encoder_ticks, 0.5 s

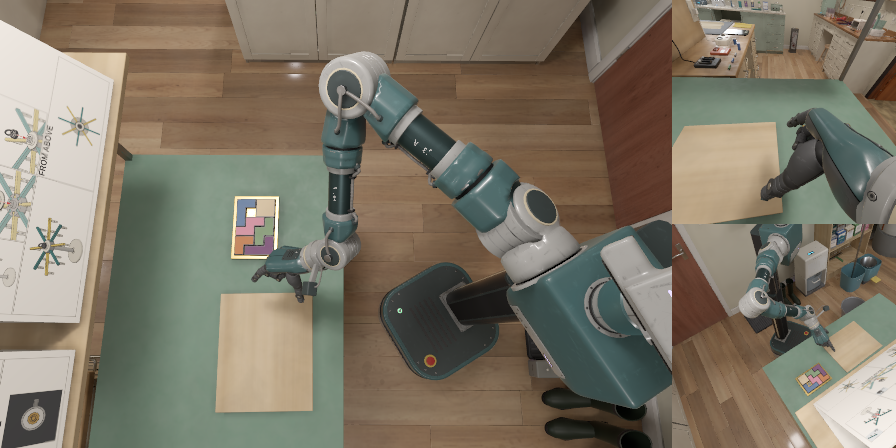R joints -64 108 17 125 4 -54 163, 461 -321 146, 42 31 -85, 60 -80 0, 72, tips 15 -12 123, 15 106 123, 6 44 74, -10 40 66, -22 39 60. Torso joints 856. Base. Camera 400 -165 1172, -13 -21 -97, -86 50 0
1323,3275,2245,3475,2088,1430,3899,72,15,-12,123,15,106,123,6,44,74,-10,40,66,-22,39,60,856,0,0,2048

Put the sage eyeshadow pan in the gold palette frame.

done
